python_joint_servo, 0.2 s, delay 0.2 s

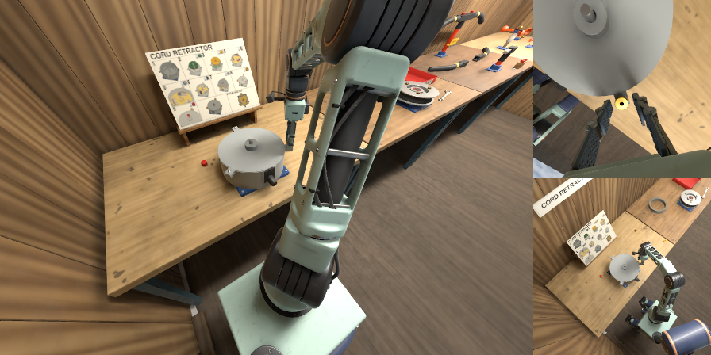R joints 57 23 27 98 -12 61 -83, 422 -283 1004, 0 0 -100, 84 -55 0, 46. Torso joints 329. Base. Camera -14 94 1461, 54 -33 -77, -52 -85 0
arm.servo_j([0.992, 0.403, 0.469, 1.719, -0.209, 1.067, -1.443])
arm.gripper.move(0.046)
torso.move(0.329)
base.move(0.000, 0.000, 0.000)

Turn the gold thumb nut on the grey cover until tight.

arm.servo_j([1.033, 0.410, 0.524, 1.722, -0.236, 1.069, -1.740])
arm.gripper.move(0.018)
